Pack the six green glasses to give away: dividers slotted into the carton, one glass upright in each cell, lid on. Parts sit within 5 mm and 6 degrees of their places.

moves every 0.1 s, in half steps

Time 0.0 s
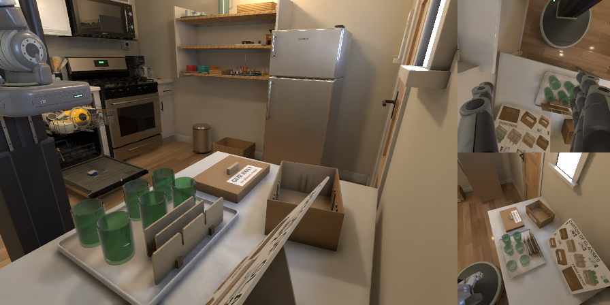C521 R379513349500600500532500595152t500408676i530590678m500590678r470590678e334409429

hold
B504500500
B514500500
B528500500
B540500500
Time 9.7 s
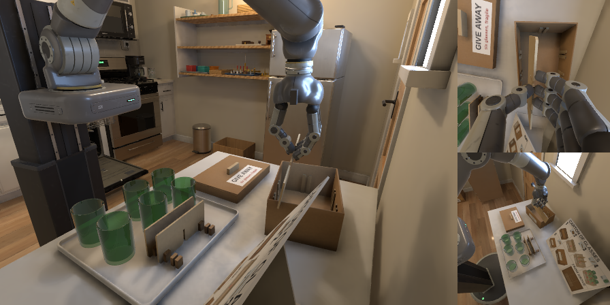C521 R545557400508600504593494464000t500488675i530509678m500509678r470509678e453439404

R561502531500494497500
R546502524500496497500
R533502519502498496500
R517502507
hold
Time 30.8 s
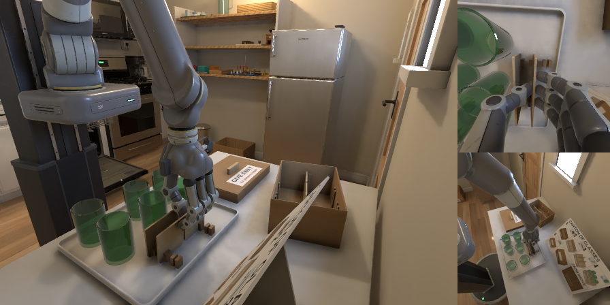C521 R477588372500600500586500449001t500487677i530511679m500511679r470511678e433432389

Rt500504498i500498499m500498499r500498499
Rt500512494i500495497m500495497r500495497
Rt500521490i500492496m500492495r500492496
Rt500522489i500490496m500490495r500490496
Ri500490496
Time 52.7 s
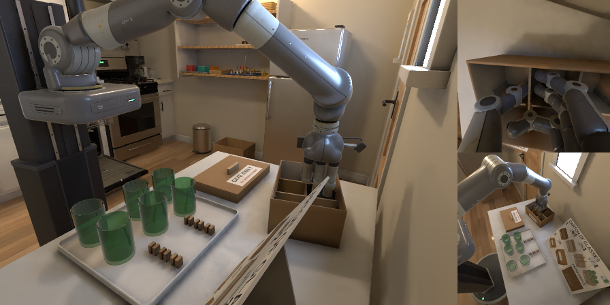C521 R563591409504599512471512405008t500479676i530510678m500510678r470475619e477471415

hold
R499484498
R499466498
R500448500
R500440500
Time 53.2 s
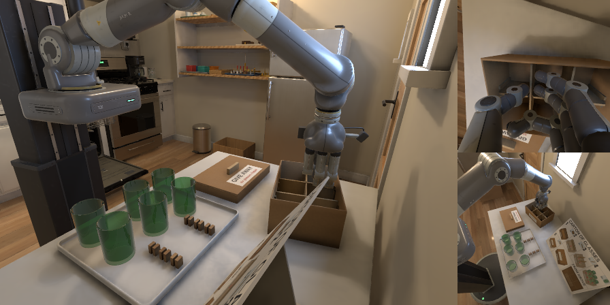C521 R563582409505599511471512405008t500479676i530510678m500510678r470475619e475467415

R500438500e486468498
R500442500
R500454500
R500468503
R501482502
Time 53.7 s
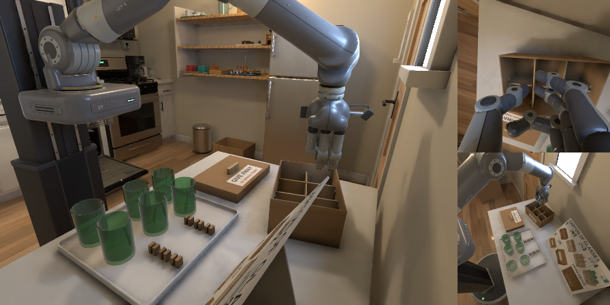C521 R563569409505599511471512405008t500479676i530510678m500510678r470475619e472459416

hold
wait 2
Ri500501500m500501500r500500501
Rt500490504i500517505m500512504r500506521
Rt500470508i500551507m500537508r500540554
Rt500443504i500591491m500557504r500606556
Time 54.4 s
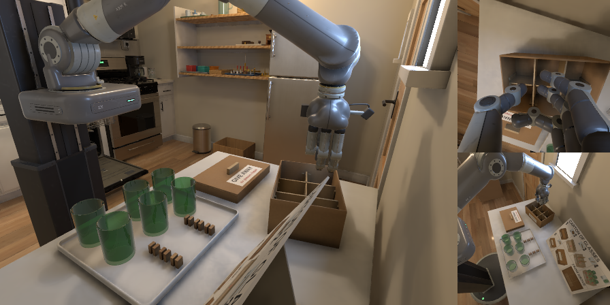C521 R563569409504599512471512405031t500469680i530530684m500524683r470483645e472460416

Rt500439496i500589478m500559497r500632520
Rt500457493i500556478m500546492r500602489
Rt500478494i500523486r500549480
Rt500488496i500513490r500516490
Ri500509492m500504499r500513490
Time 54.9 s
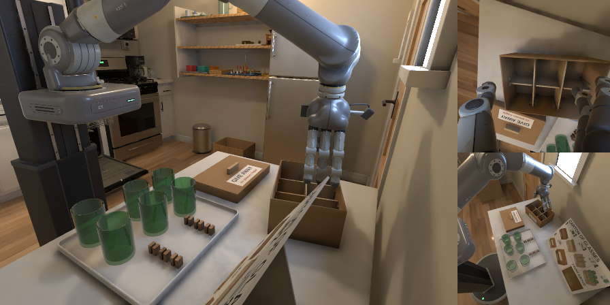C521 R563569409504599511471512405152t500409677i530621660m500589678r470616664e472460416

R497500500t500501499m500496500
R487500499498500501500t500511500m500488500
R478500501r500502498
R470498502497500502500t500510499m500490499
R463498499496502501500t500508499m500489500
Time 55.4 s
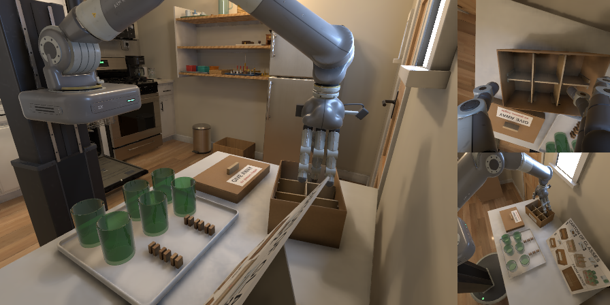C521 R559569409503599510471511405134t500419677i530619662m500577678r470624657e470456416

R454500501494502502500t500507499m500488500
R446500499492500503500t500507500m500488500
R441500500492500503500t500507500m500489500
R435500502493500505500t500507500m500488500
R432500501493500505500t500508500m500488500
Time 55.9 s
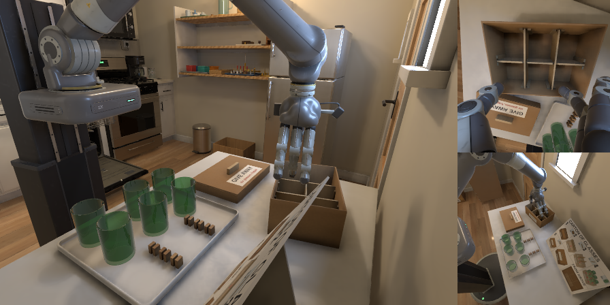C521 R542570409502600503470503405102t500431676i530619662m500556678r470625657e461441420

R432500501492500503500t500509500m500488500
R431498502491502504500t500509500m500488500
R431498502491502504500t500510500m500488500
R431500499491500504500t500510500m500488500e470466513
R431500499493500505500t500510500m500488500
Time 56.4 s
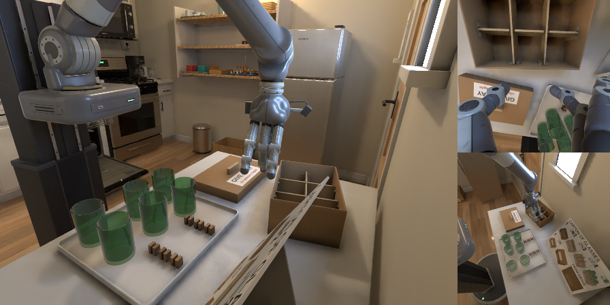C521 R525569409500600495469495405074t500442676i530619662m500540678r470625657e454433424

R431500499493500505500t500509500m500488500
R432500501491500504500t500511500m500488500
R432500501491502504500t500511500m500488500
R431500502491502504500t500512500m500488500
R431500499491500504500t500512500m500494500
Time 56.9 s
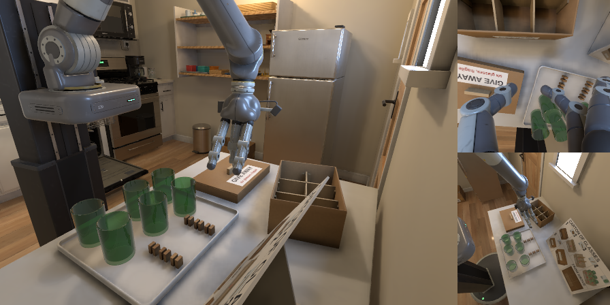C521 R505569409497599488469487406041t500457676i530619662m500522678r470625657e446425430

R432500501492500503500t500513500m500495500
R431500502493502505500t500513500
R431500499492502506500t500514500
R435502502491500504500t500506499
R438502502492500503500t500505498i500504496m500492497r500498502
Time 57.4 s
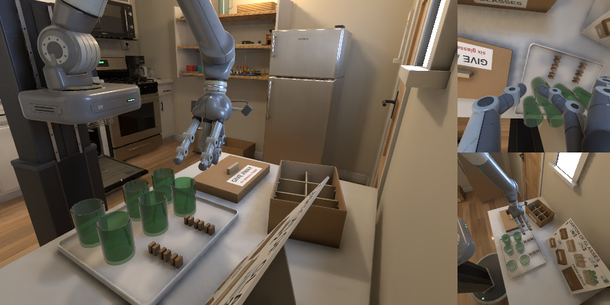C521 R485570409494598479469479408019t500475676i530619662m500517678r470625657e437418437

R444504500492500503500t500505500i500506495m500500499r500499500
R451508500495500503500t500504499i500505495m500497498r500499501
R461512500495500503500t500507498i500502498m500492497r500495504
R470516499t500509497i500494505m500486495r500492506
R481518501t500507498i500492506m500490497r500492506
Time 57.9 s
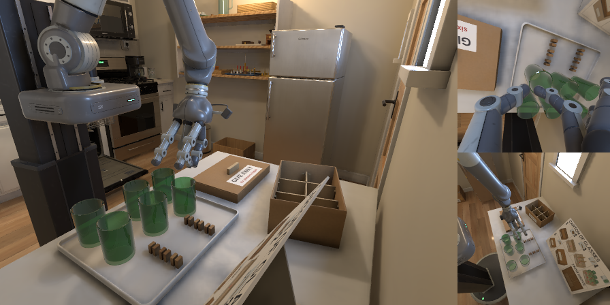C521 R474572409492597475469474409002t500482674i530621660m500507674r470619661e436418440

R490516500498502501500t500498502i500504497m500510504r500505496
R497510500
hold
hold
Rr500501499
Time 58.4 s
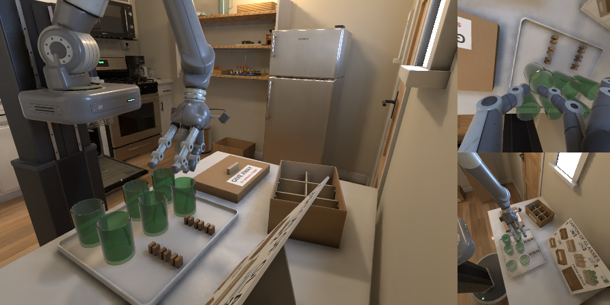C521 R473575409491596475468473409012t500481676i530623658m500517678r470624658e438419441

R500502500m500501500
R498512501i500502498e508506494
R497522500
R497530500
R498530501
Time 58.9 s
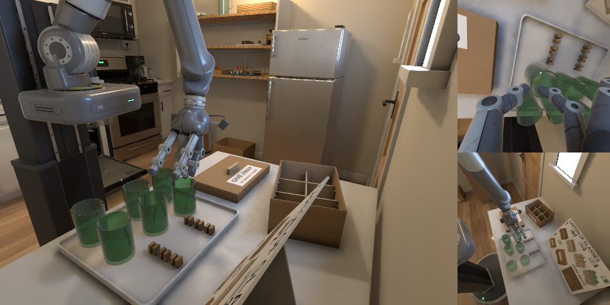C521 R472581409491596475468473409013t500480676i530623659m500517678r470624657e443423441

R500526500
R500518500
R499510498
hold
R500500500500498500500
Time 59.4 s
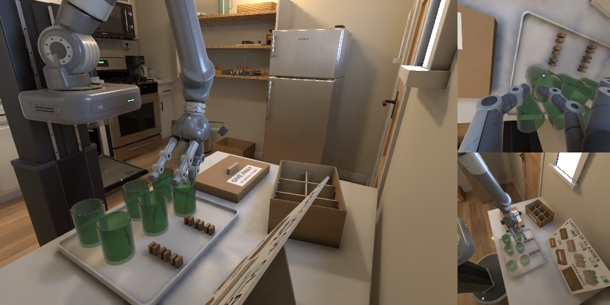C521 R472583409491596475468473409013t500480676i530623659m500517678r470624657e446424441

hold
Rt500504500i500502498m500496500
Rt500505500m500495500
Rt500505500m500495500
Rt500505500m500495500
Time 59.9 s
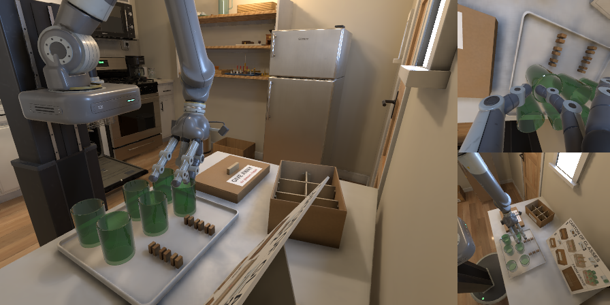C521 R472583409491596475469473409004t500485676i530622659m500513678r470624657e446424441

Rt500501500m500495500
Rt500499500m500495500
Rt500506498i500502498m500492497r500499501
Rt500514494i500498501m500482491r500494505
Rt500521490i500495504m500473484r500493506
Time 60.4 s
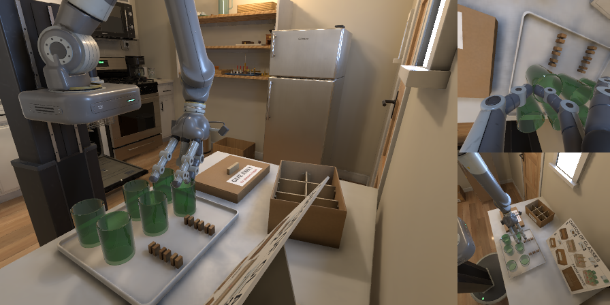C521 R472583409491596475469473409000t500487676i530618662m500508678r470621660e446424441

Rt500520490i500493506m500472484r500492506
Rt500521490i500494504m500471483r500492506
R500496500i500496503r500492506
R500482500i500496503r500492505
R500464500i500494504r500492505
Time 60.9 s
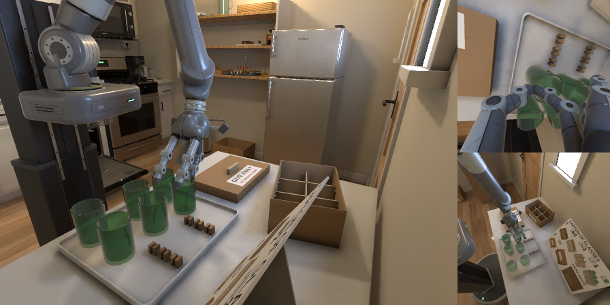C521 R472581409491596475469473409000t500488675i530610669m500508678r470609669e445423441

R498444501i500497502r500492505
R498428501r500492505
R500414500i500499500r500492504
R503408498
R514416495500498500500i500498501r500496502
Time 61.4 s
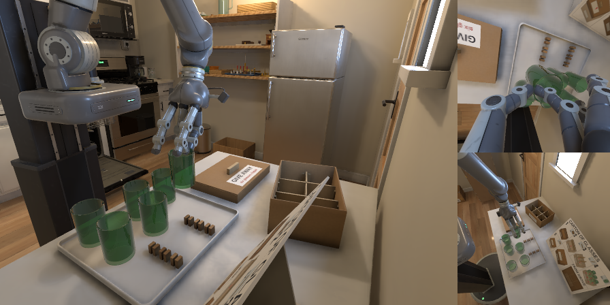C521 R473557408493597475469474408000t500488675i530605671m500508678r470598675e421411439

R529432492498492501500i500495502r500496502
R557456487498484501500
R582476481498476501500i500495502
R596492477500472503500i500494503r500499500
R601502473498472501500
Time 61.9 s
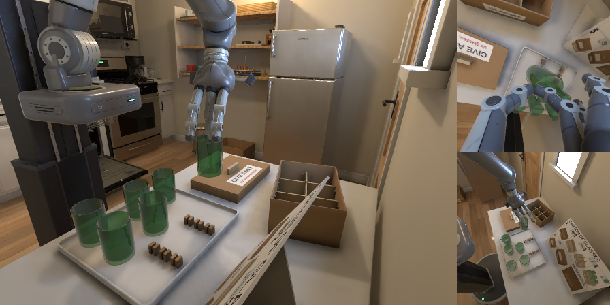C521 R492550404496596473488473404000t500488675i530598675m500508678r470594677e426413438

R604506474499470498500
R604506474499470498500
R604506474499470498500
R604506474499470498500e553536475
R604504474498470497500e551538472
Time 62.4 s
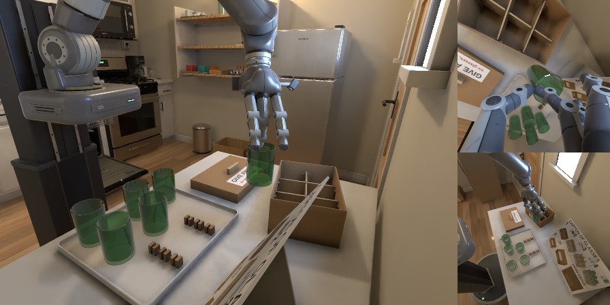C521 R522552397503596473516473405000t500488675i530595676m500508678r470594676e443422433

R602504475498470497500
R602506475498470497500
R599506474498470497500
R586504476499474498500
R572502481500480497500
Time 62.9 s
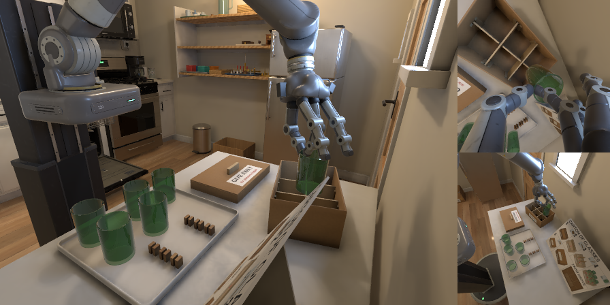C521 R548554390511596474540472413000t500488675i530595676m500508678r470594676e457435426

R554500487499484496500
R538500491498488497500
R518500495
hold
R500498500
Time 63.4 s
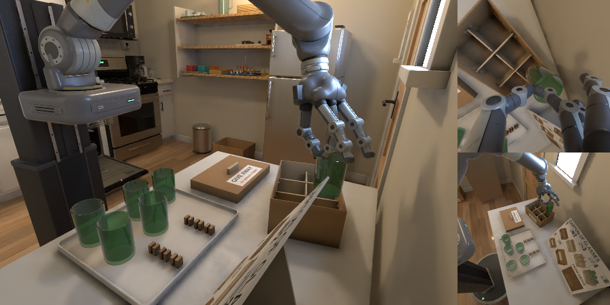C521 R555555388513596474545471416000t500488675i530595676m500508678r470594676e461440423

hold
hold
hold
R498512501500496500500
R498528501498494501500
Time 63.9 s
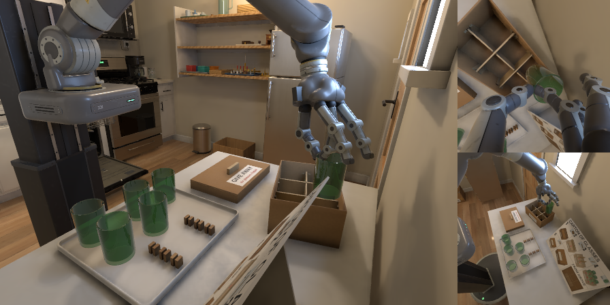C521 R555557389514596475547471417000t500488675i530595676m500508678r470594676e461440423

R498544501498496501500
R498554501
R498560501499498498500
R500560500
R500560500
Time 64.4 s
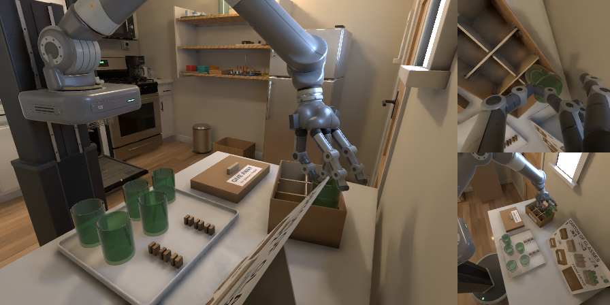C521 R555573389514596474549470418000t500488675i530595676m500508678r470594676e466447423

R500556500500500500500
R498544501
R498534501
R498524501
R500518500
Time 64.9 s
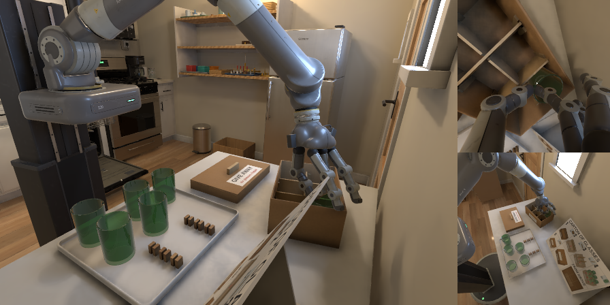C521 R554583389514596474549471418000t500488675i530595676m500508678r470594676e470454423

R500508500
hold
hold
hold
Rt500500499m500496497
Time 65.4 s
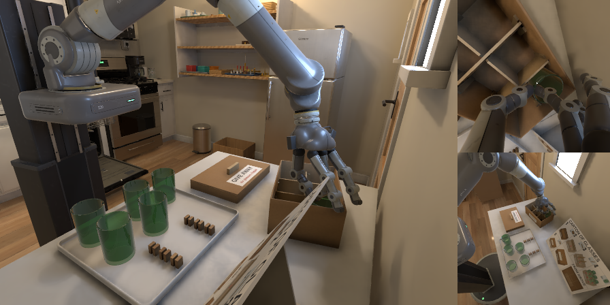C521 R555584389514596474548471418000t500488675i530595676m500509678r470594676e471454423

Rt500499500m500505499
Rt500501500m500505499
R500502500t500501500m500505499
Rm500506499
Rm500506500
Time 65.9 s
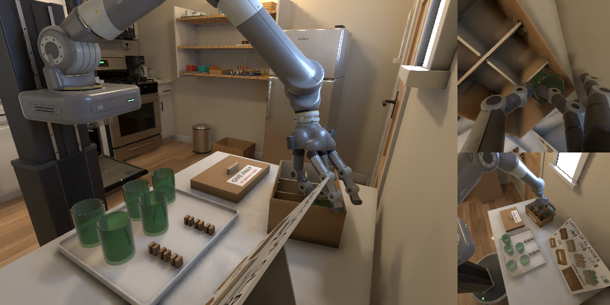C521 R554584389514596474548471418005t500489675i530595676m500517676r470594676e471454423

Rm500502501
Rm500499501
Rm500497501
hold
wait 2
R499484498e493490493
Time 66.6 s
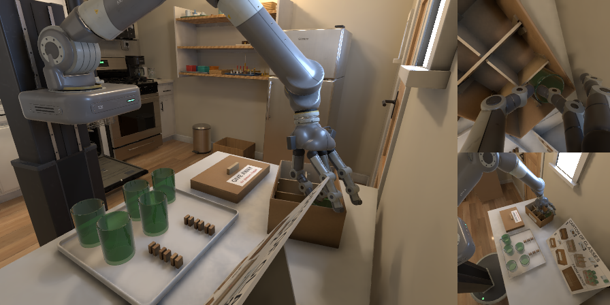C521 R554584389514596474549471418004t500489675i530595676m500516678r470594676e471454423

R499464498
R497444500
R492436503500504500500
R474442501500514500500m500501500
R452454497501524502500m500502500
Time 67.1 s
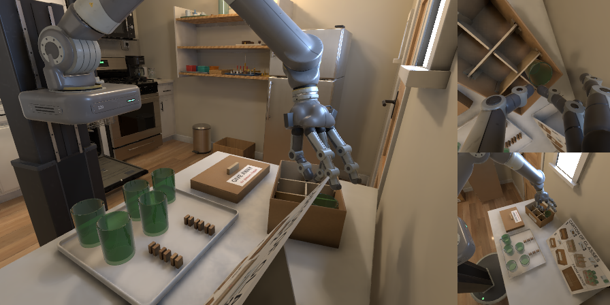C521 R550569389513596473542470414004t500489675i530595676m500517678r470594676e465445424

R427472497501534502500
R412488496501544502500
R403498497501548502500
R400502497500548500500
R399506495500550500500
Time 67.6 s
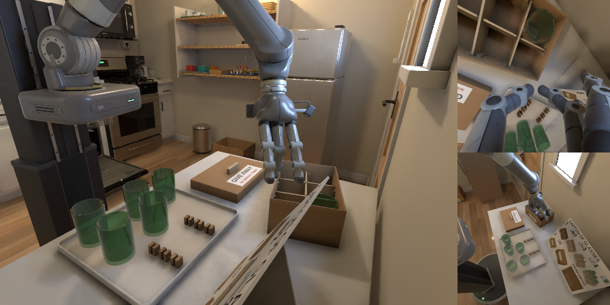C521 R524567388501596471503471404006t500489675i530595676m500518678r470594676e456434430

R399506495501550502500e474474508
R400506497501548502500
R401504494501548502500
R402504496501548502500
R400504497501548502500
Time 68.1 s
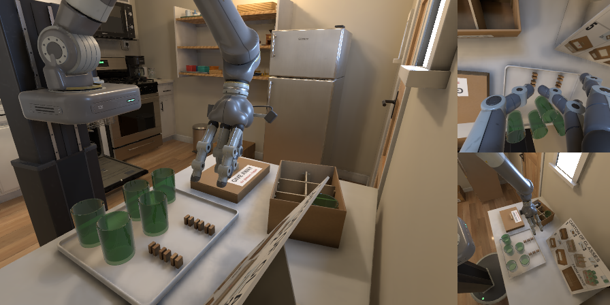C521 R496568387489596475459472413006t500489675i530595676m500518678r470594676e448427432

R400504497501550502500
R401504494501550502500
R403506494500546500500
R409508495500544500500
R422512496501538502500
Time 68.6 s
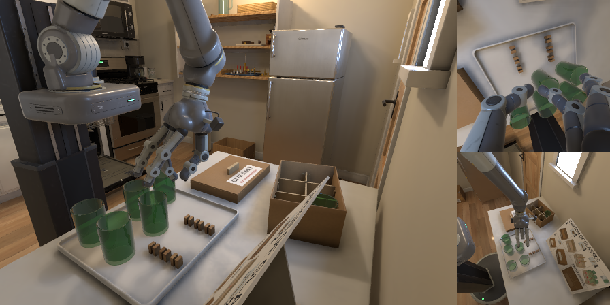C521 R470570386480596483425473440006t500489675i530595676m500518678r470594676e441421432

R437516498501530502500
R459522497500520500500
R477524499500510500500
R490514500
hold
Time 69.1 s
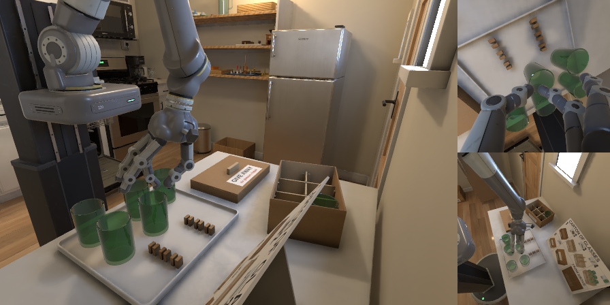C521 R461575385478596486418474450006t500489675i530595676m500518678r470594676e442422430

R500500500
hold
R503502500t500492501i500521487m500499500r500524486
R500512500
R500524500i500516490e516514489
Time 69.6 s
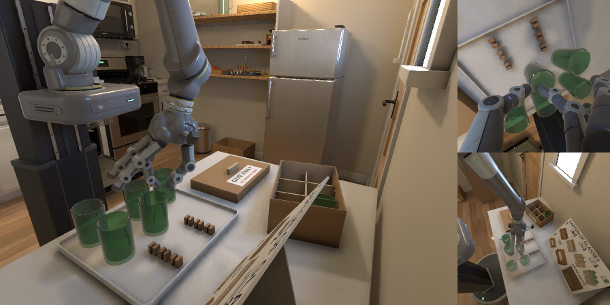C521 R461576385477596486418473450011t500483676i530613666m500517678r470615665e443423430

R500530500i500513491r500513490e522518487
R500528500i500509493e523518491
R500524500500502500500i500507494e520516493
R500520500e515514494
Ri500505496
